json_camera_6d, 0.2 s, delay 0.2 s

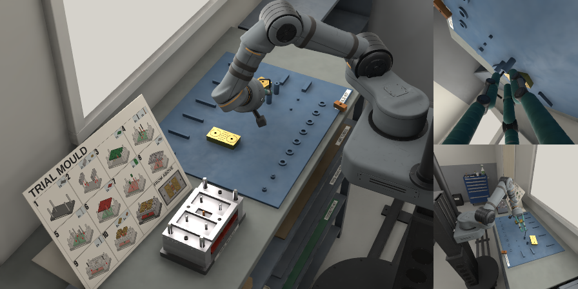R 141 -152 2039, 37 -8 93, -27 95 18, 22. Base. Camera 1331, -1 -74 -67
{"arm": {"position": [0.141, -0.152, 2.039], "rotation": [0.891, 0.315, -0.326, -0.267, 0.946, 0.182], "gripper": 0.022}, "base": [0.000, 0.000, 0.000]}

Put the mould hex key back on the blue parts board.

{"arm": {"position": [0.145, -0.156, 2.046], "rotation": [0.893, 0.302, -0.334, -0.257, 0.951, 0.173], "gripper": 0.015}, "base": [0.000, 0.000, 0.000]}
